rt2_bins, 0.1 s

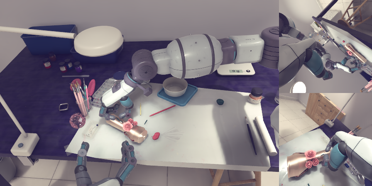R 783 -31 41, 2 4 -100, 53 85 5, 3, tips 24 42 133, 26 75 136, 9 54 93. L 585 117 184, 78 -62 8, 59 78 21, 85, tips 21 -5 154, 30 -111 155, 6 -111 155. Camera 217 230 687, 63 -42 -65, -62 -78 -9

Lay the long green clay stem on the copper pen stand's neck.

0 129 127 135 128 128 128 250 128 128 128 128 128 128 128 128 128 128 128 128 128 128 128 72 128 128 128 128 128 128 128 128 128
